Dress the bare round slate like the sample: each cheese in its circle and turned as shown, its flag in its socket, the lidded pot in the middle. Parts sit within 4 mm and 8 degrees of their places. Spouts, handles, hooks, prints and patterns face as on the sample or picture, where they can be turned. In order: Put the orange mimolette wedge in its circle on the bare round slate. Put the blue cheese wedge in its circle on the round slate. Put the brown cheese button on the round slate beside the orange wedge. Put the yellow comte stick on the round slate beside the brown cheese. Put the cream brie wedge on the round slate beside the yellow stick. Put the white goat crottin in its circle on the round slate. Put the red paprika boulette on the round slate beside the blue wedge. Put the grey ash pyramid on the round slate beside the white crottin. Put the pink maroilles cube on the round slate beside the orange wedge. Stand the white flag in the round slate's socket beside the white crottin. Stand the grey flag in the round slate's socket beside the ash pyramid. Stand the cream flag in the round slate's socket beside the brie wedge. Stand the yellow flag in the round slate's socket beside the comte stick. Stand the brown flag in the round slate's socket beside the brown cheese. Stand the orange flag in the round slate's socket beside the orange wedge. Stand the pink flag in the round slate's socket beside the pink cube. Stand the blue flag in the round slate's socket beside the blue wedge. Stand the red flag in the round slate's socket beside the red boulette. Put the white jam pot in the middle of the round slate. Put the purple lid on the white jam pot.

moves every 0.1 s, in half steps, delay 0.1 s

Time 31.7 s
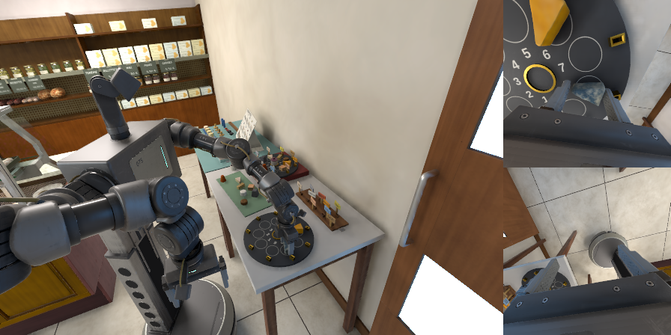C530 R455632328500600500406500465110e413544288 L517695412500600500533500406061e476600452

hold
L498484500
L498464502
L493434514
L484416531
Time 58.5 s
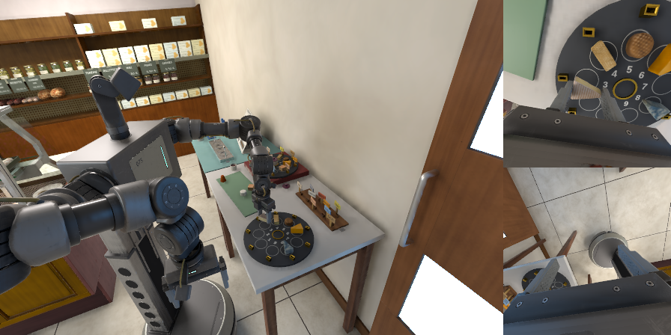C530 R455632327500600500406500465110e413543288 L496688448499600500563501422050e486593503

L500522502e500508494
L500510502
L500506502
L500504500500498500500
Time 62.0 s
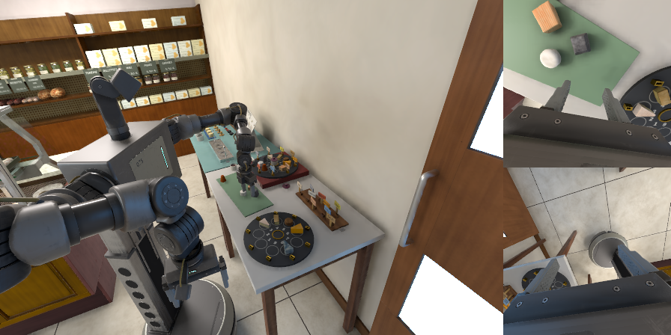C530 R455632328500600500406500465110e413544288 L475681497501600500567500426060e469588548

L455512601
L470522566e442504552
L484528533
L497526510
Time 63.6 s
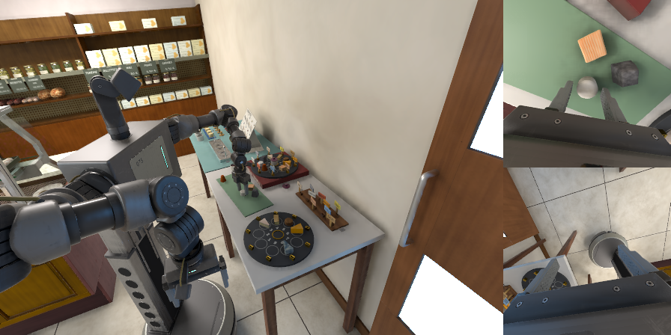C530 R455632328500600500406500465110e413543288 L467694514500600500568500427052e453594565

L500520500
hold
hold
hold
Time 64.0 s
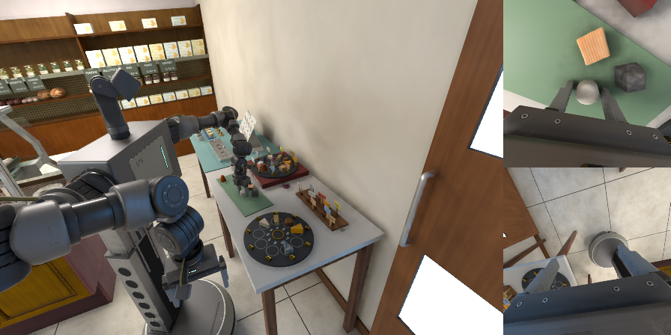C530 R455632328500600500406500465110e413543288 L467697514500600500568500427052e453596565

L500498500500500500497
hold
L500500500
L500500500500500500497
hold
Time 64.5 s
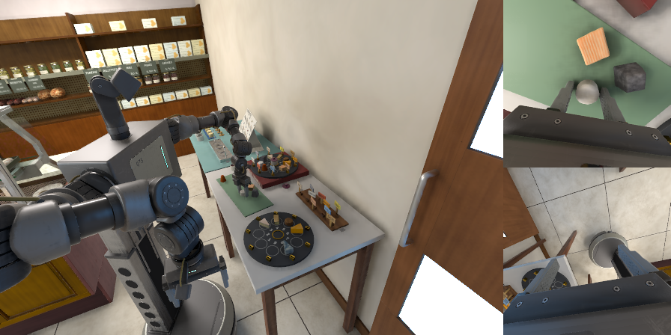C530 R455632328500600500406500465110e413543288 L467697514500600500568500427046e453596565

L500500500500500500497
hold
L500500500500500500497
hold
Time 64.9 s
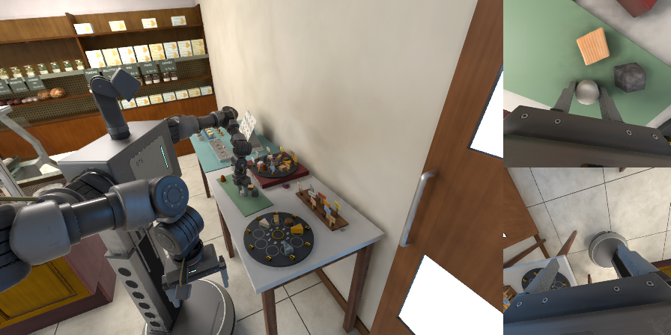C530 R455632328500600500406500465110e413543288 L467697514500600500568500427040e453596565

L500500500500500500497
hold
L500500500500500500497
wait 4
L500484500
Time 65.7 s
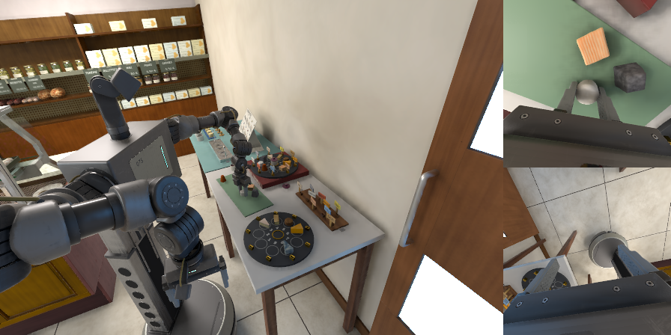C530 R455632328500600500406500465110e413543288 L467697514500600500568500427036e453596565

L501466492
L509452458
L519450421
L530462388e593482402
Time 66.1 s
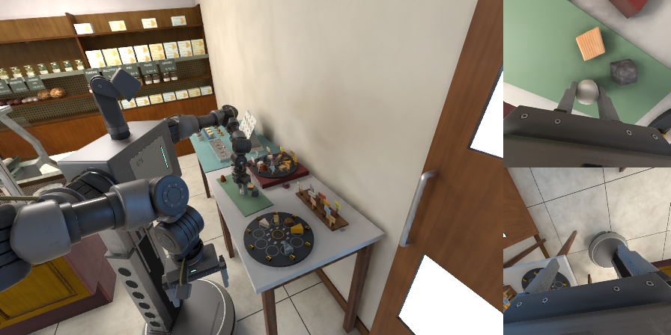C530 R455632328500600500406500465110e413543288 L467692511500600500568500427036e455594563

L533480370e598492380
L535492360e595496364
L533496360
L533498364
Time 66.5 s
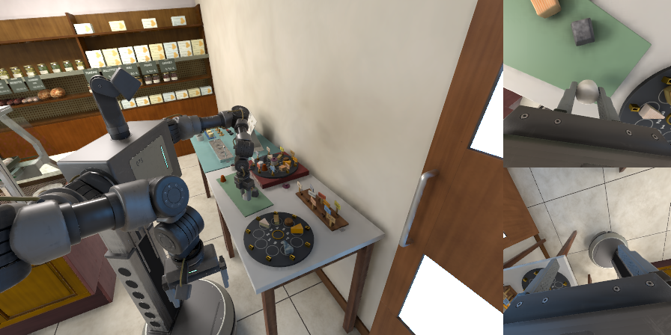C530 R455632328500600500406500465110e413543288 L474686487500600500568500427036e473592542

L531498362e554488355
L533500364e542484356
L535498362e529490360
L535500362e517504365
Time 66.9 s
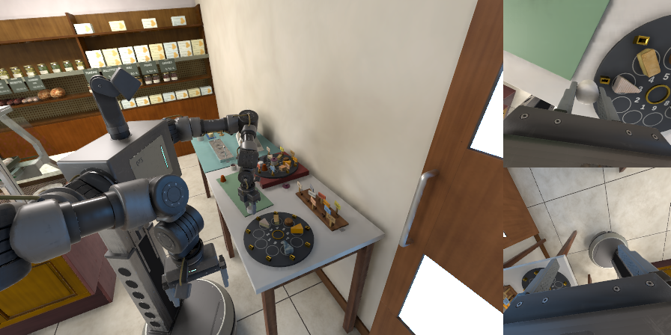C530 R455632328500600500406500465110e413543288 L481686456500600500568501427036e486590506

L533500364e509504368
L531508372e498506374
L528516384e492516381
L521520419
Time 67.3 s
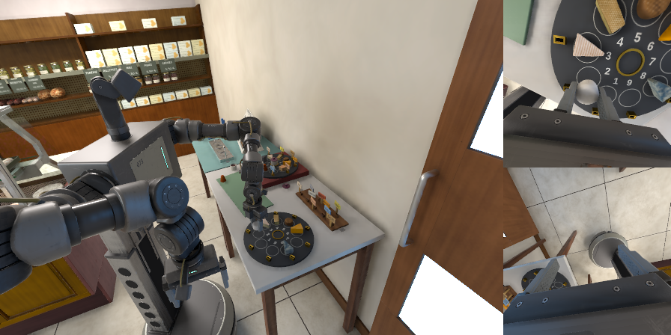C530 R455633328500600500406500465110e413544288 L487687432499600500568501427036e487591486

L511528455
L507524484
L502520498
L500512502
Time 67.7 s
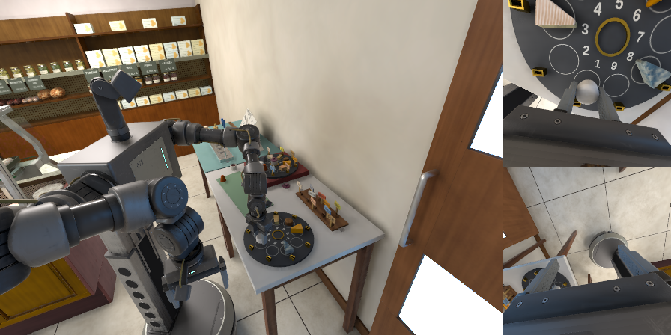C530 R455632328500600500406500465110e413544288 L490691420499600500568501427036e485595474

L500506500
hold
hold
L500500502
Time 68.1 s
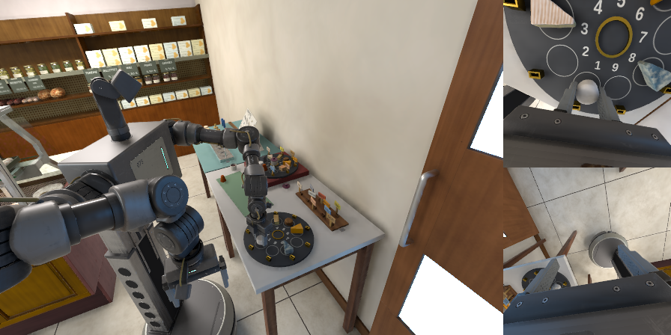C530 R455632328500600500406500465110e413544288 L490693420500600500568500427036e485596474

hold
hold
hold
L498506502
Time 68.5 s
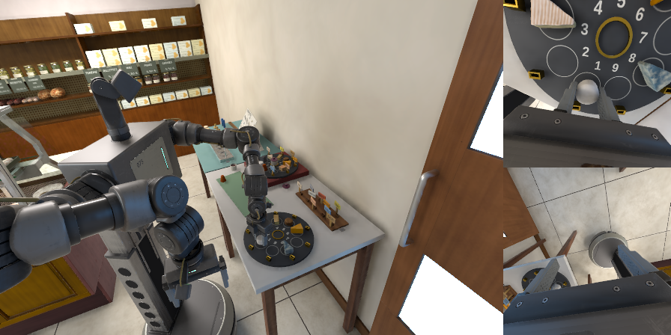C530 R455632328500600500406500465110e413544288 L490693421500600500568500427036e485596474

L496510504
L496514504
L498512502
L500508500
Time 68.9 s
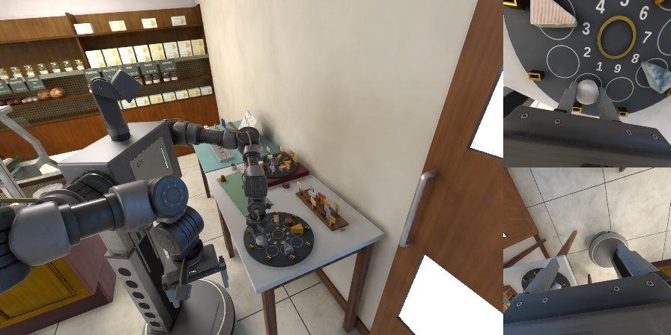C530 R455632328500600500406500465110e413544288 L489695421500600500568500427036e485598475

hold
hold
L500500500
hold
L500500500500500500509
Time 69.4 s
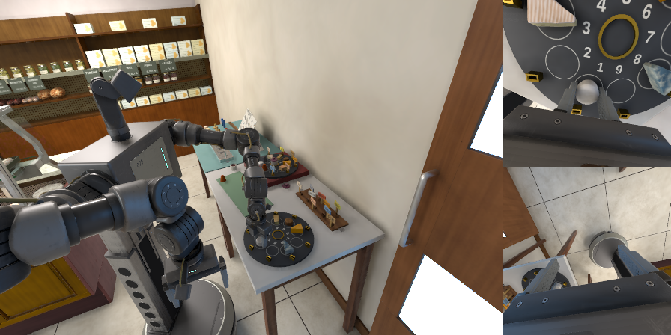C530 R455632328500600500406500465110e413544288 L489696421500600500568500427036e484598474

hold
hold
hold
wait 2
L500484500500500500507
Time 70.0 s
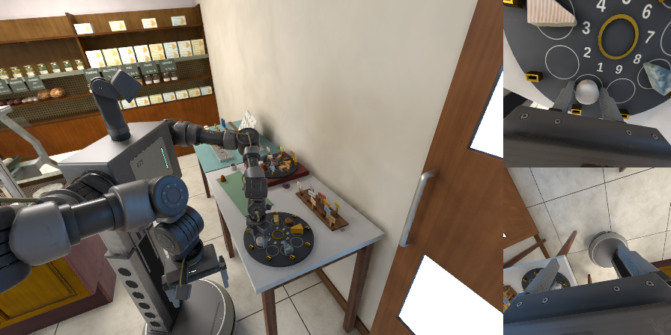C530 R455632328500600500406500465110e413544288 L489696421500600500568500427045e484598474

L498462502
L495426514
L488404531e512418537
Re500498500 L471420570e512416567
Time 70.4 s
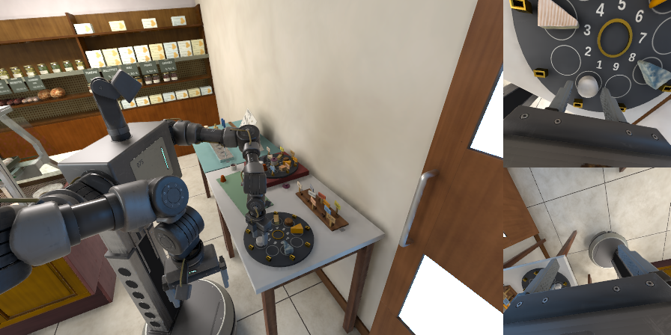C530 R455632328500600500406500465110e413544288 L489689422500600500568500427052e485593476

L455454607e508442597
L443484631
L443494637
L441500636
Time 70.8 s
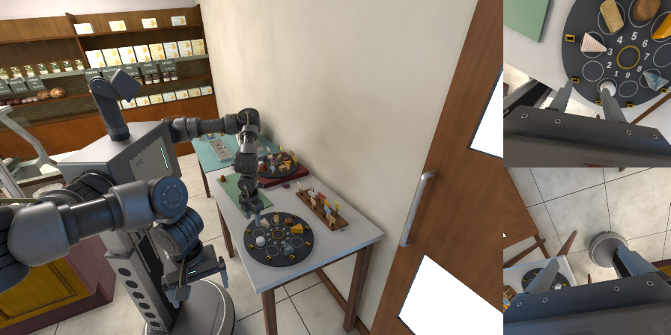C530 R455632328500600500406500465110e413544288 L481677440500600500568500427052e487581494

L441500634
L441500634
L441500634e460500626
L443500635e449496627
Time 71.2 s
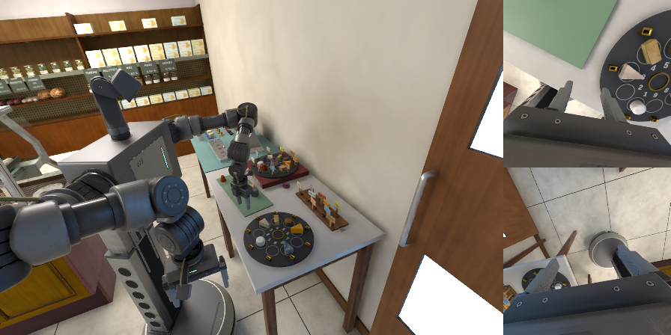C530 R455632328500600500406500465110e413544288 L470677466500600500568500427052e483582519

L443498637
L443498635
L443502629502502500500e405502632
L455500599e428458585
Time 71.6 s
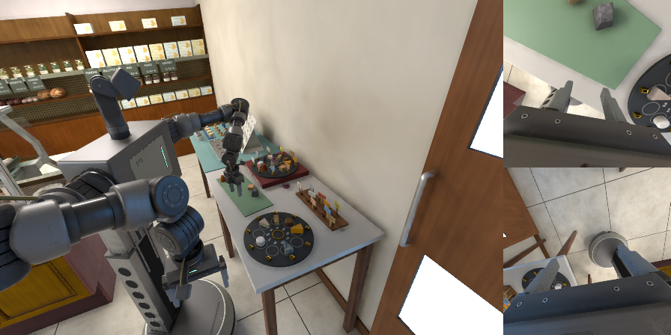C530 R455632328500600500406500465110e413543288 L459677493500600500568500427052e470582547

L470500566e464420532
L483498549e475428514
L487498545e460470535
L483500547500500502500e440506556
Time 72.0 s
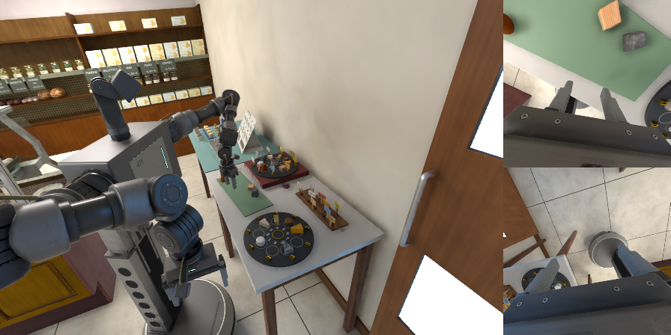C530 R455632328500600500406500465110e413544288 L452677510501600500568500426052e457571561

L476502561e415524575
L464500590e361544601
L453496609e312568608
L447498611e283598594
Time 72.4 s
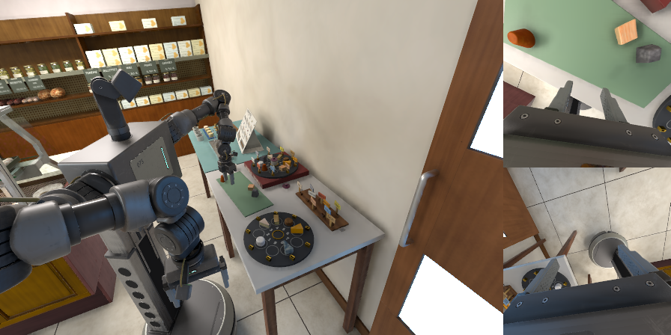C530 R456632328500600500406500465110e413544288 L447677522500600500568500426052e441575574

L449500607e292608558
L451504607e310586527
L450508615e333536509
L460518596e386498500
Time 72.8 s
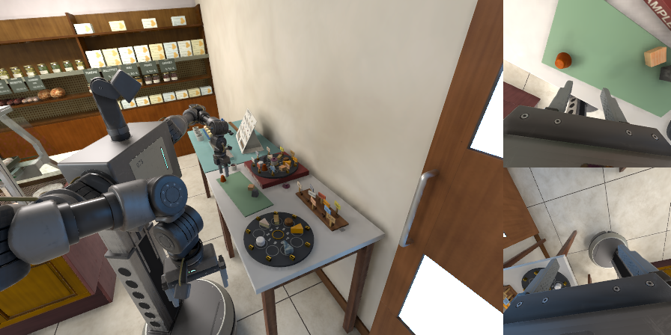C530 R455632328500600500406500465110e412544288 L438677543500600499568499426052e400594587

L476528559e448484499
L494530524e494480502
L502524506e508486503
L502514502e512486501
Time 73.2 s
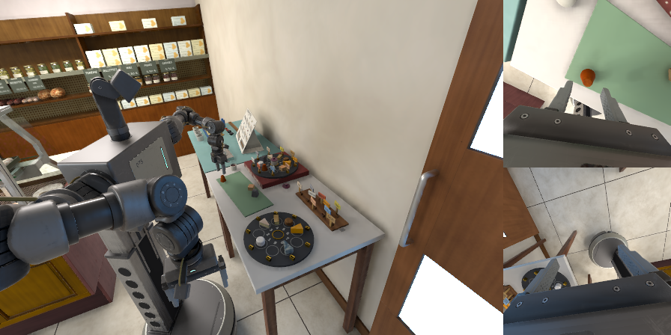C530 R455632328500600500406500465110e413544288 L432682556500600499568500426052e385593587

L500508500
hold
hold
L500500500
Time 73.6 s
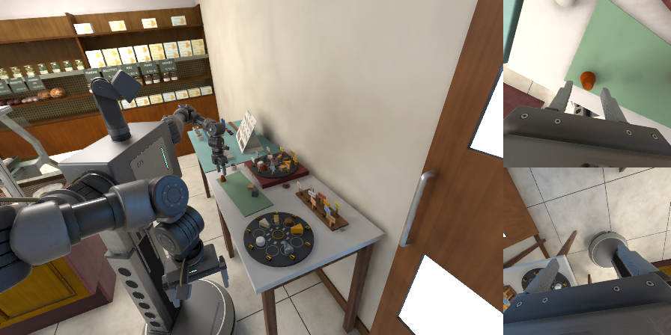C530 R455632328500600500406500465110e413544288 L432684556500600500568500426052e386591588

hold
hold
L500506498
L500514496500498500500e516490501
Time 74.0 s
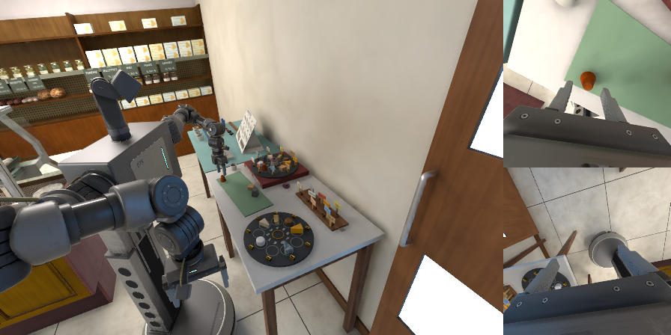C530 R455632328500600500406500465110e413544288 L432684556500600500568500426052e386591587

L502528496e526486502
L502538498
L502544498
L500544500
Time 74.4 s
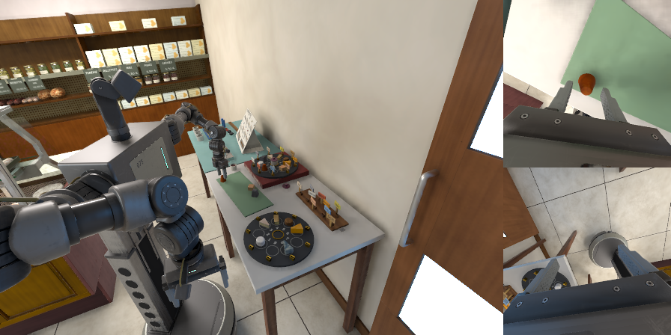C530 R455632328500600500406500465110e412544288 L432690556500600500568500427052e391590588

L498534500
L498524500e520496499
Le514494499
hold
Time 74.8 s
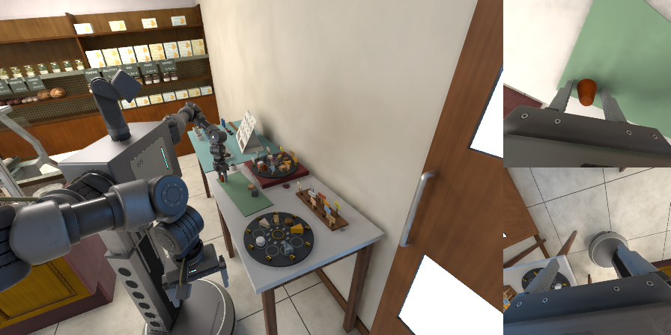C530 R455632328500600500406500465110e413544288 L432697556500600500568500427052e395590588

hold
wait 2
L500500500500500500497
L500500500500500500496
hold
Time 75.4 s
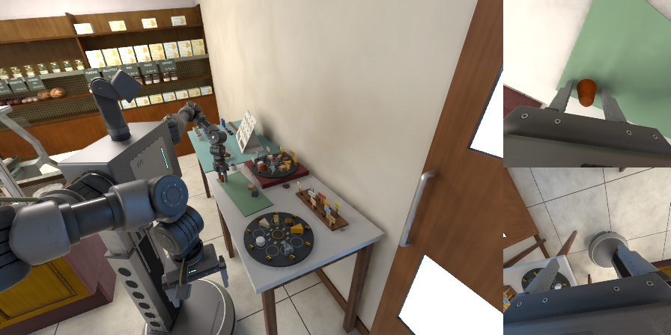C530 R455632328500600500406500465110e413544288 L432697556500600500568500427052e396589588

L500500500500500500497
hold
L498500500500500500497
hold
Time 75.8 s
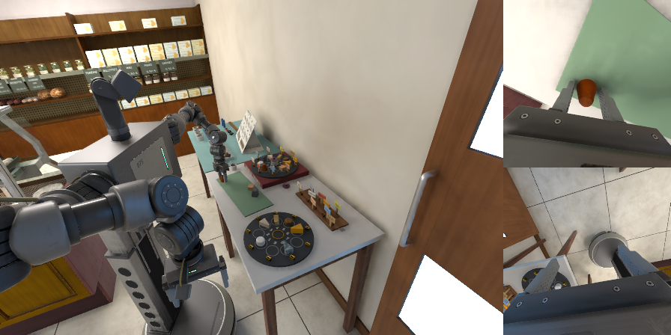C530 R455632328500600500406500465110e413544288 L432697556500600500568500427045e396589588

L500500500500500500497
hold
L500500500500500500497
hold
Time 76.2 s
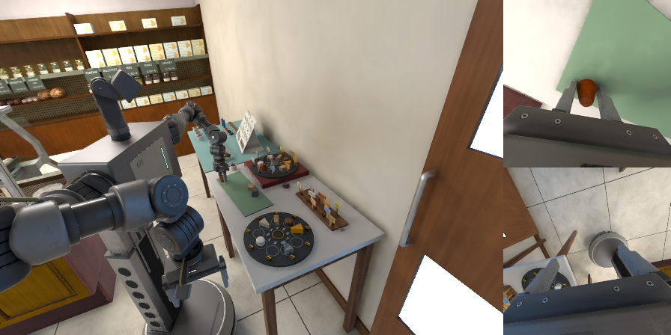C530 R455632328500600500406500465110e413544288 L432697556500600500568500427039e396589588

L500500500500500500497
hold
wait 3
L500482500
L500462496
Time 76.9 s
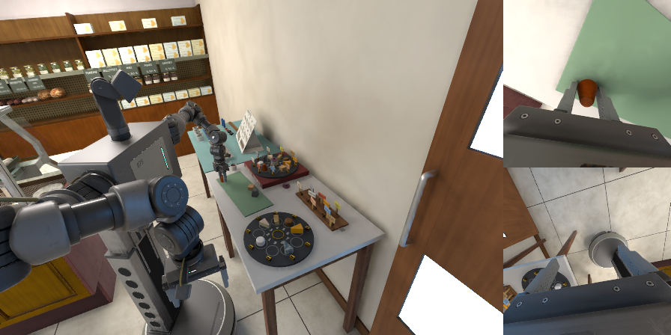C530 R455632328500600500406500465110e413544288 L432697556500600500568500427036e396589588

L510436477500502500500
L523422451500504500500
L542440417500506500500
L555472389502508500500
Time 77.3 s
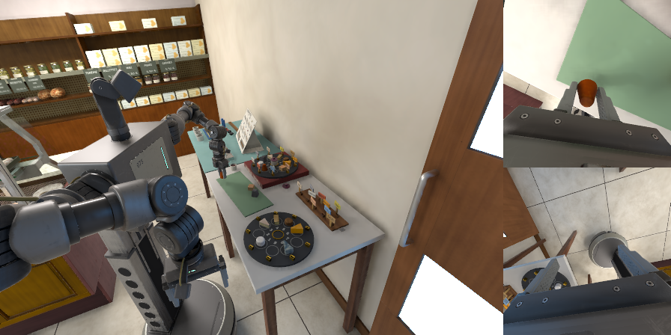C530 R455632328500600500406500465110e413544288 L434686551500600500567500426036e395588588

L565494372500510500500
L565500370500510502500e698512439
L563500370500510500500e696506415
L561498370500512500500e686498392
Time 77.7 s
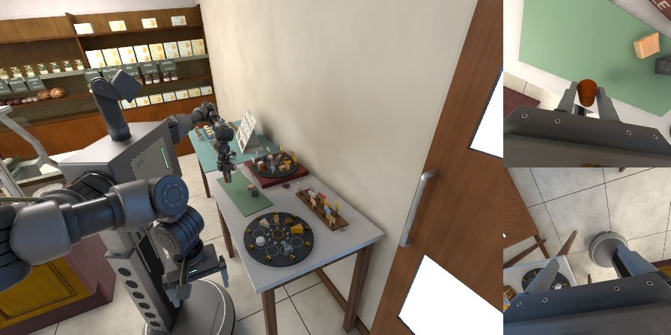C530 R456632328500600500406500465110e413544288 L446682528500600500563500422036e428591581

L559498368500516500500e671488377
L563498368500516500500
L563500370500518500500
L563500370498518500500
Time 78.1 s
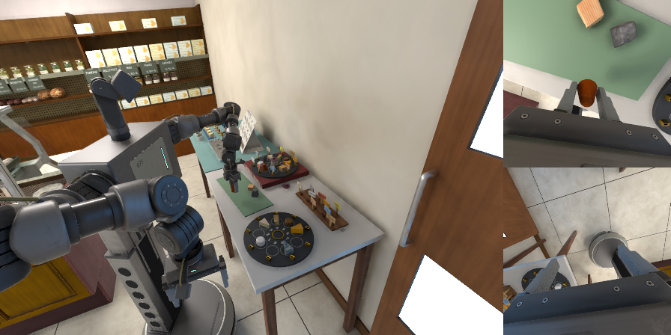C530 R455632328500600500406500465110e413544288 L458682502500600501555501417036e462589557

L561500372498520500500e579494369
L561500372498520500500e569474364
L561498372500518500500e557472361
L563498370500518500500e543486369
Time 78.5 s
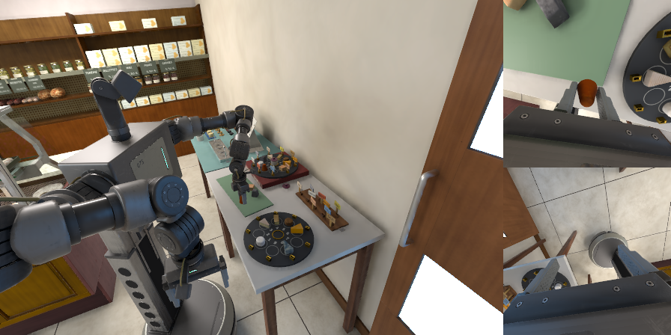C530 R455632328500600500406500465110e412544288 L470683476500600500544500410036e480588530

L563498370500516500500e532498374
L563502372498516500500e522500379
L563500372498514498500
L561500372498512498500
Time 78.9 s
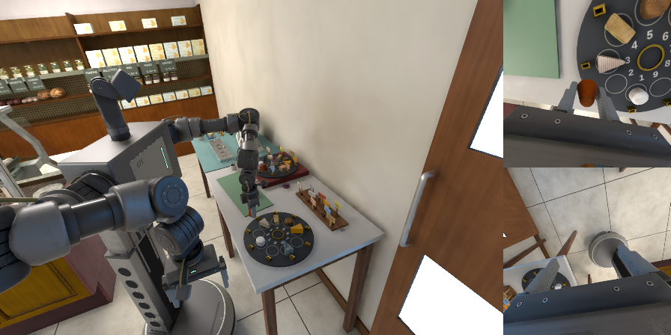C530 R455632328500600500406500465110e413544288 L484682447499600501532501405036e487586498

L561498372500510498500
L561502372500508500500
L558516382498508500500
L549534401498506498500
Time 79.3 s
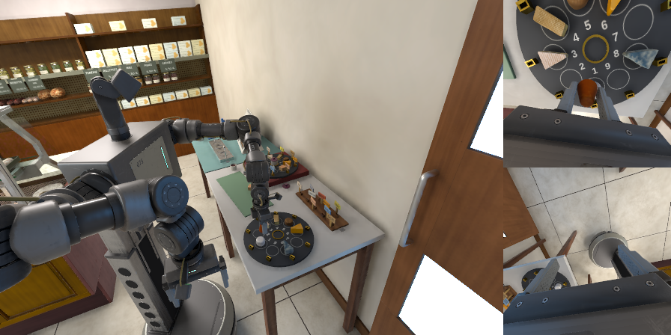C530 R455632328500600500406500465110e413544288 L495683425499600501526501403036e486587478

L532542440
L516542475500502498500
L506534498
L502522504
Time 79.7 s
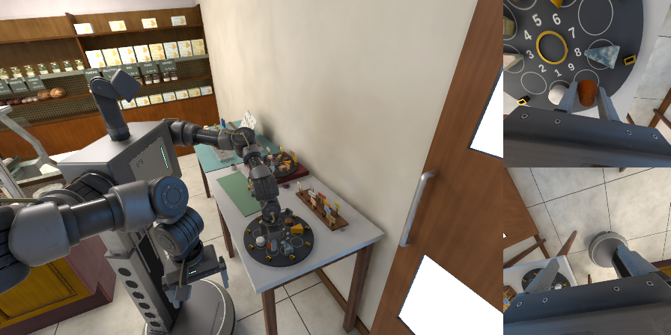C530 R455632328500600500406500465110e413544288 L502691410499600501523501403036e481594460

L500512504
L500506502
hold
hold
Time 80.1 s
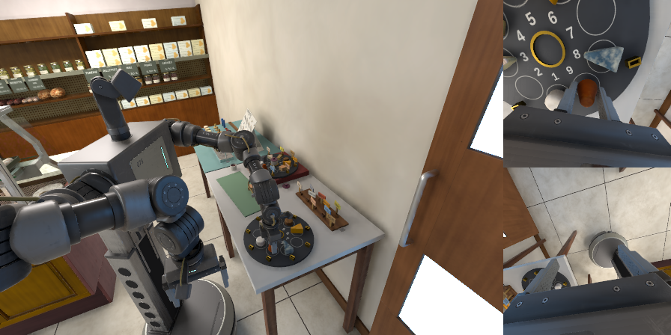C530 R455632328500600500406500465110e413544288 L502693411500600500523500403036e481595460

hold
hold
L500500500
L500504500
L496508500
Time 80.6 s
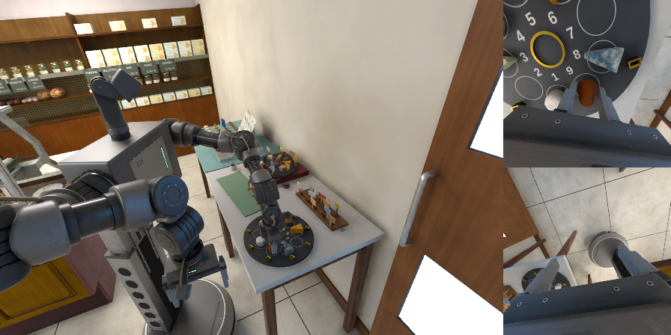C530 R455632328500600500406500465110e413544288 L502693411500600500523500403036e481595461

L496512502
L496514502
L498512502
hold
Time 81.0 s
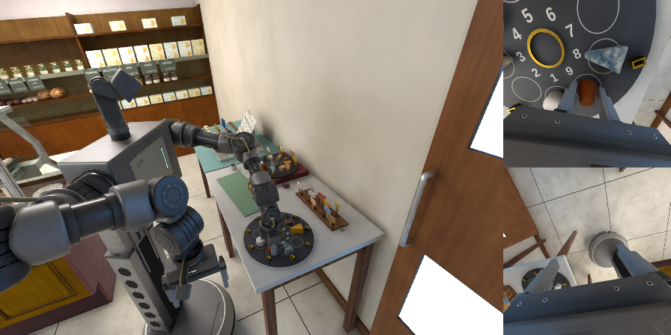C530 R455632328500600500406500465110e413544288 L501696411500600500523500403036e481597460

L500502500
hold
hold
L500502500500500500510
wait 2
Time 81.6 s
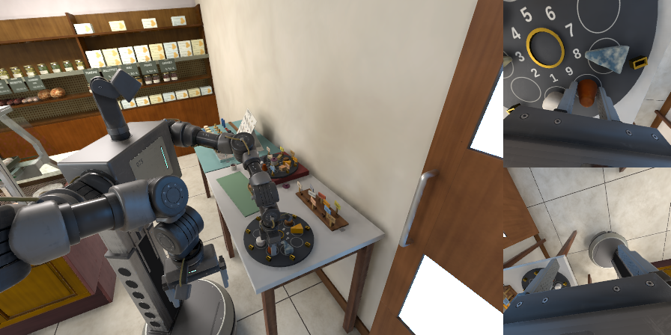C530 R455632328500600500406500465110e413544288 L501696411500600500523500403038e480597460

hold
hold
hold
L500484500500500500505
L500462502
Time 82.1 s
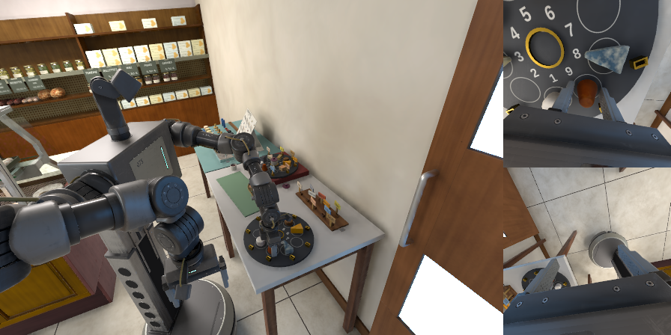C530 R455632328500600500406500465110e413544288 L501696411500600500523500403051e480598460

L499430516500504500500
L493412540500506500500
L487428579500510500500
L478460615500514500500
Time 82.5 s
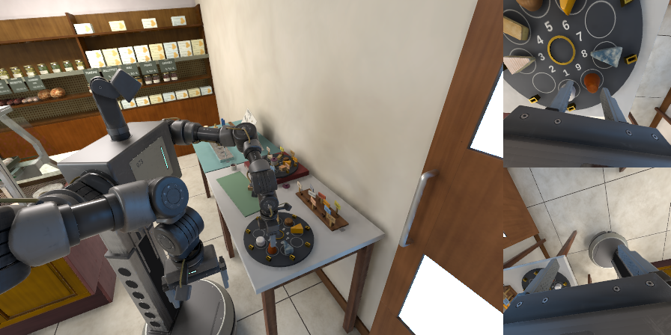C530 R455632328500600500406500465110e413544288 L500682415500600500520500402051e483589466

L475486637500520502500
L476494643500524502500
L474498643500526502500
L475498641500530500500
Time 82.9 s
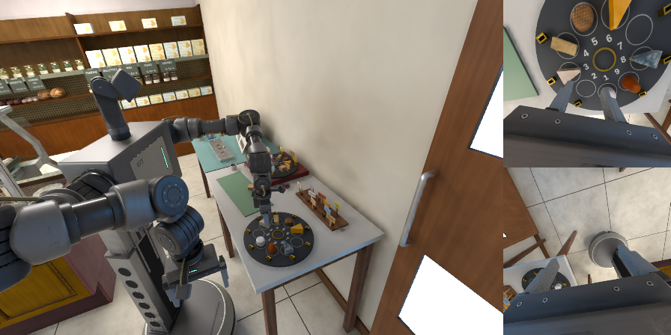C530 R455632328500600500406500465110e413544288 L495679445500600500504500400051e487583499

L473498639500532500500e477482629
L475498641502532502500e469482628
L475498641502530502500e459488630
L477496639500526500500e449488627
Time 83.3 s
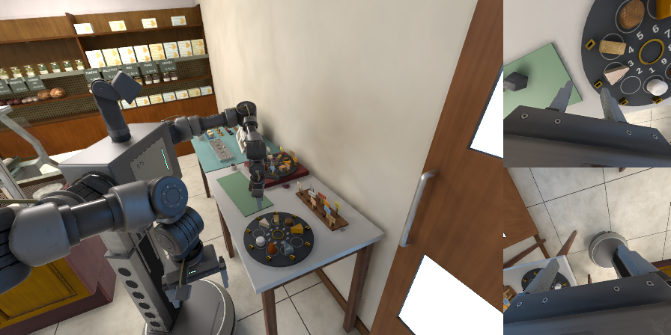C530 R455632328500600500406500465110e412545288 L491678470500600500485500401051e483581519

L475498641500522500500e440488624
L475498639500520500500e430492620
L475504633500516502500
L478512615500512502500
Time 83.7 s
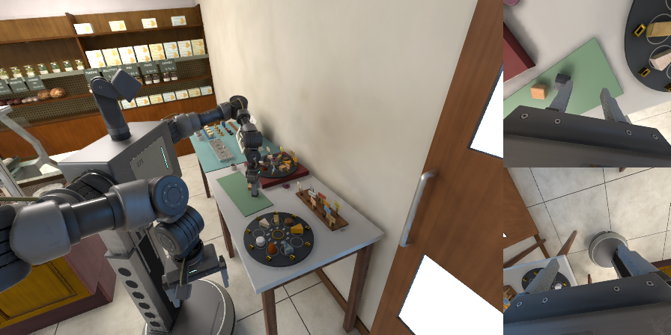C530 R455632328500600500406500465110e413544288 L486678497500600500469500405051e471578545

L485522577502508500500
L493532538
L499528510
L502520500
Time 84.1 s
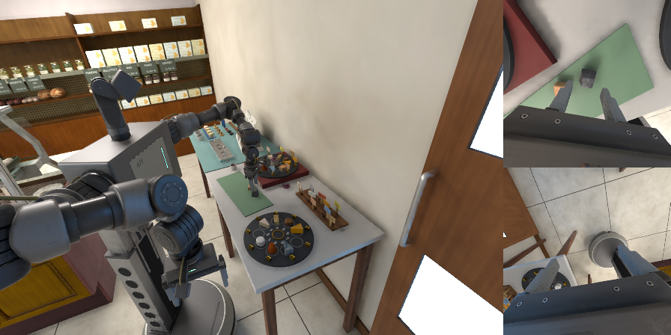C530 R455632328500600500406500465110e412544288 L484683511500600500465500406051e461581558

L500512498
hold
L500502502
hold
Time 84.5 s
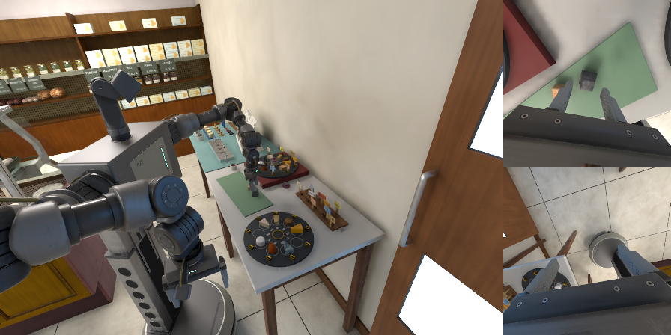C530 R455632328500600500406500465110e413544288 L484685511500600500465500406051e462583557

hold
L500500498
hold
L498504498
